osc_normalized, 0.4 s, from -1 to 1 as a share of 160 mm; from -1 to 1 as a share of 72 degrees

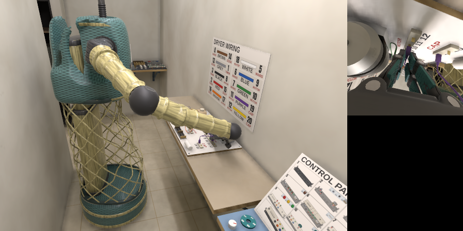R 718 -329 919, -20 79 -58, -97 -25 -1, 11. Base. Camera 442 -1426 1589, 3 89 -45, 100 -2 3

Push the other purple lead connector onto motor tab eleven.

[-0.001, 0.011, -0.055, 0.008, 0.003, -0.001, 0.97, 0.000, 0.000, 0.000]
